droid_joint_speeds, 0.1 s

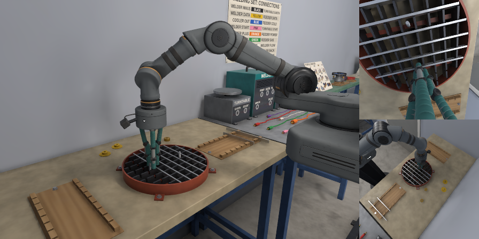R joints -8 -44 55 72 -17 62 95, 501 384 50, 0 0 -100, -87 -50 0, 16. Torso joints 792. Base. Camera -124 810 440, 72 -63 -30, -66 -75 -1

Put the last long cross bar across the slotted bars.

[0.00, 0.00, 0.00, 0.00, 0.00, 0.00, 0.00, 0.84, 0.000, 0.000, 0.000, 0.00]
